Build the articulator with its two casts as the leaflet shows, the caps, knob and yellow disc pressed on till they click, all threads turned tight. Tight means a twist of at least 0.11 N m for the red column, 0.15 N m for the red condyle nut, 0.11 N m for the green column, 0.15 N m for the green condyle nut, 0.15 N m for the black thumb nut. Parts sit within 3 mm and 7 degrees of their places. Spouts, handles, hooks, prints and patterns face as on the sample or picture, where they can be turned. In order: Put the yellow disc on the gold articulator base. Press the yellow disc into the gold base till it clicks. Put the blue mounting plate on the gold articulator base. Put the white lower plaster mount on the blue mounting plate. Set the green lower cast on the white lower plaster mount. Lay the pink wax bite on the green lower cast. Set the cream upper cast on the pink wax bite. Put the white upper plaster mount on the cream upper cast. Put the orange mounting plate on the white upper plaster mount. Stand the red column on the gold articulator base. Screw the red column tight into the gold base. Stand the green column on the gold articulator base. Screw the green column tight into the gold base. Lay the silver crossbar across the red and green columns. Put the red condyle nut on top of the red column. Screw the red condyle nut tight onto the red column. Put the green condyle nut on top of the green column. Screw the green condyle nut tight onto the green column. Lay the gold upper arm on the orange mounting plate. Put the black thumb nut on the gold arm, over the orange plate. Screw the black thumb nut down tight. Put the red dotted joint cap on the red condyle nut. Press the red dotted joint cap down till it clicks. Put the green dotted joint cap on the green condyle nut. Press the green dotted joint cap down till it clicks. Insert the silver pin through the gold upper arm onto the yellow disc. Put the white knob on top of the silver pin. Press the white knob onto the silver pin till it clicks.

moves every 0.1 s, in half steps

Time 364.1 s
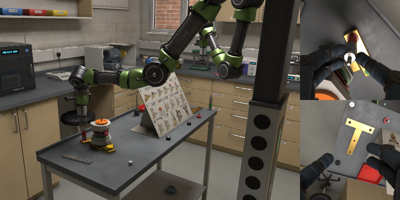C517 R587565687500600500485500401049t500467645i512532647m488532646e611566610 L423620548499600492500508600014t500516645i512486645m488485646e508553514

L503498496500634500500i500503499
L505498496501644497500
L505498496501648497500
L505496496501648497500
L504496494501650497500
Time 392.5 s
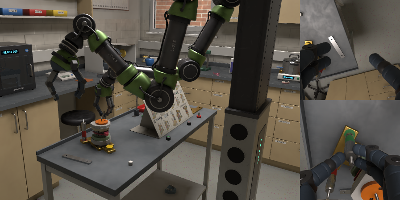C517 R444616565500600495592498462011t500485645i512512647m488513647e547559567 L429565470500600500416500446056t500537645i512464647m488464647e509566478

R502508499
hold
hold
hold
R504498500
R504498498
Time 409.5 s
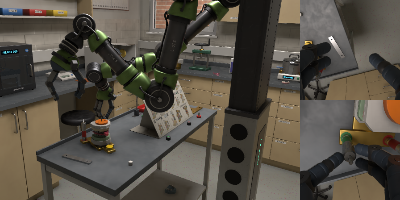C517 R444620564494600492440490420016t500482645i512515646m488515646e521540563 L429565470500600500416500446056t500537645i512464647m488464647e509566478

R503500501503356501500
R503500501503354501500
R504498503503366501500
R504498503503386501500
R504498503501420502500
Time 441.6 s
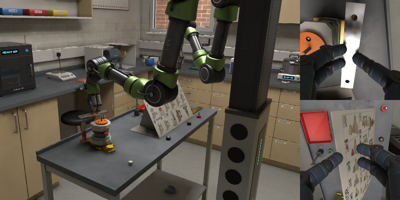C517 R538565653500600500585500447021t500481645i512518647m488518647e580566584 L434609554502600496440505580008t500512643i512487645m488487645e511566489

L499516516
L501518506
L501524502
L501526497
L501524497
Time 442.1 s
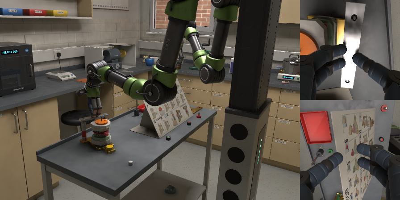C517 R539565653500600500585500447021t500481645i512518647m488518647e580566584 L433613556503600496440505580008t500512643i512487645m488487645e510565490

L501518497
L502514499
L502506499
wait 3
Lt500484492
L501498497t500490495i500508496m500508496
L501494497t500502500i500499499m500498499
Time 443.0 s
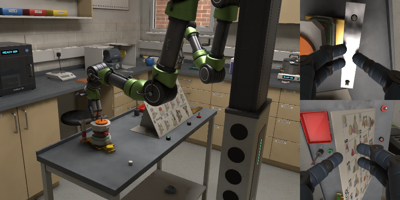C517 R538565653500600500585500447021t500481645i512518647m488518647e580566584 L433616556503600496440505580008t500512643i512487645m488487645e510565490

L501488497t500510502i500492501m500492501
L505474496501504502500t500512503i500490502m500490502
L513460490504512503500i500491502m500492502
L538444469511538506500i500496501
L564432448520564510500t500501500i500499500
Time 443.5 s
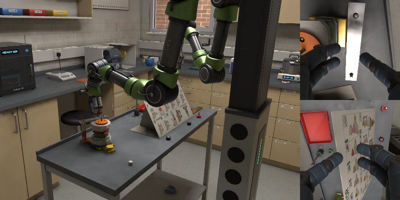C517 R538565653500600500585500447021t500481645i512518647m488518647e580566584 L435610555501600498447502584029t500524646i512478647m488478647e512566488

L584434430528582513500
L588444428534584511500
L571462440530570508500
L549476459521550503500
L527488478513528500500
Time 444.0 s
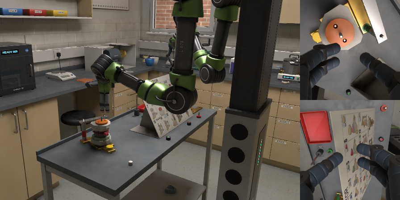C517 R539565653500600500585500447021t500481645i512518647m488518647e580566584 L451600542497598519497481598029t500523645i512478647m488478647e528568476

hold
L505500496502504499500
hold
L503498496
hold
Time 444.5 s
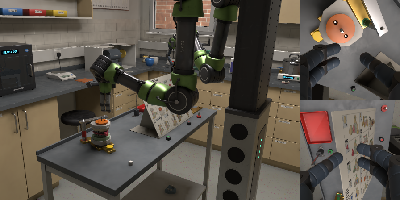C517 R538565653500600500585500447021t500481645i512518647m488518647e580566584 L452599541499598521502479598029t500523645i512478647m488478647e529568476

hold
hold
B498497500
B495491500
B491484500
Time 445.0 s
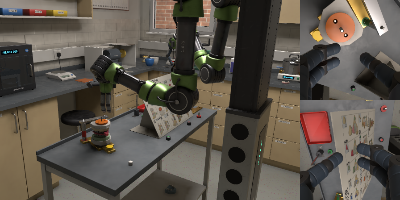C517 R539565653500600501585500447021t500481645i512518647m488518647e582566585 L453599542499598521502479598029t500523645i512478647m488478647e530568477

B488478499
B484472499
B481467499
B478462500
B475457499
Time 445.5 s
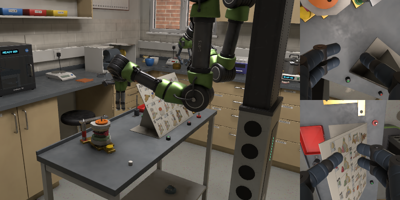C517 R557565662500600501585500447021t500481645i512518647m488518647e599566593 L470599550499598521502479598029t500523645i512478647m488478647e547568485

B472452499
B470448499
B469445499
B467443499
B466440499
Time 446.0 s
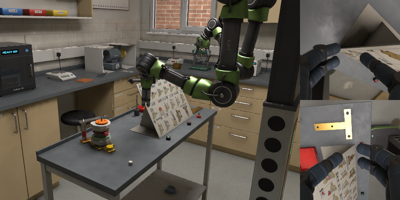C517 R587565677500600501585500447021t500481645i512518647m488518647e628566608 L500599566499598521502479598029t500523645i512478647m488478647e576568500

B465439499
B465438499
B464438499
B464438499
B465439499
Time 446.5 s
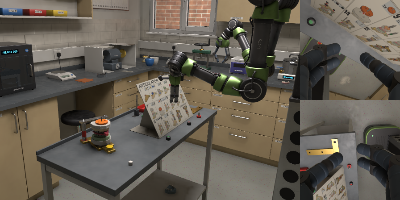C517 R623565694500600500585500447021t500481645i512518647m488518647e664566625 L535599583499598521503479598029t500523645i512478647m488478647e611568517

B466441499
B468444499
B470447498
B472450499
B473454499
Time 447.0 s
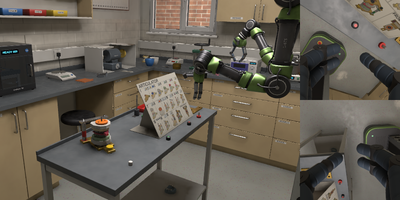C517 R655566710500600500584500446021t500481645i512518647m488518647e695566641 L567599600499598521503479598029t500523645i512478647m488478647e642568533

B476459499
B479464499
B483469500
B486475500
B489481500
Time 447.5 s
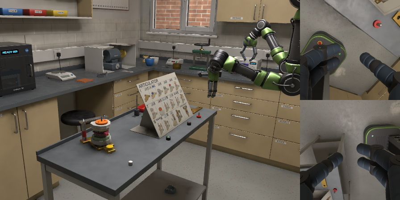C517 R675565720500600500584500446021t500481645i512518647m488518647e715566650 L587599609499598521504479598029t500523645i512478647m488478647e662568543

B492487499
B496494500
hold
hold
hold
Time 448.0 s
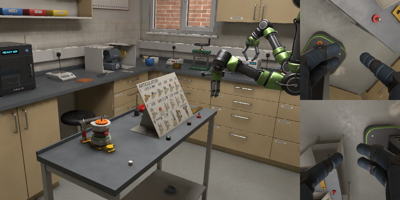C517 R678565721500600500584500446021t500481645i512518647m488518647e719566651 L590599610499598521504479598029t500523645i512478647m488478647e665568544

hold
hold
Rt500499501i500501500m500501500 L504500503t500501500i500499500
Rt500491501i500509500m500509500 L500510513497498499500t500509500i500491500m500491500
Rt500482500i500518500m500518500 L493524530493494499500t500513500i500487500m500487500
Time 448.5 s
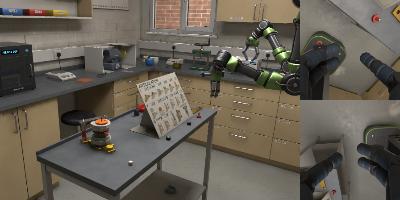C517 R678565721500600500584500446024t500479646i512520647m488520647e719566651 L590600611499598521503479598032t500525645i512476647m488476647e665568544

Rt500481500i500519500m500519500 L483550562487488500500t500511500i500489500
L475574590481482498500
L469592611477478498500
L467600620477476498500
L471598614479478499500
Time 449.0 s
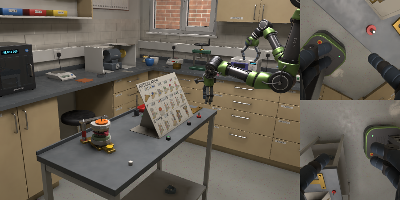C517 R678565721500600501584500446061t500460646i512538647m488538647e719566651 L584615629500600507491493599054t500536645i512465647m488465647e653567553

L477590598484480499500
L483570570491486500500
L490550543496492500500
L494528521498496501500
hold
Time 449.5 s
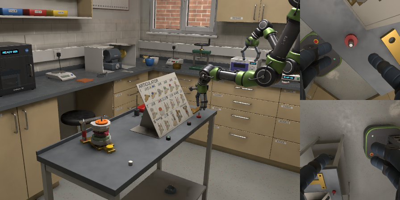C517 R678565721500600500584500446061t500460646i512539647m488538647e719566651 L581630644500600498481502598054t500536645i512465647m488465647e643564565

hold
hold
hold
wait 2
R498498496
hold
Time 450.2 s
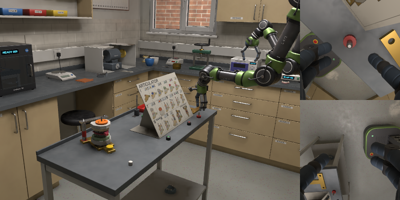C517 R678565721500600500584500446061t500460646i512539647m488538647e719566651 L580630644500600498481502598054t500536645i512465647m488465647e643564566

hold
hold
hold
L501506497t500495500i500505500m500505500
L499516498
L496534497t500495500i500505500m500505500
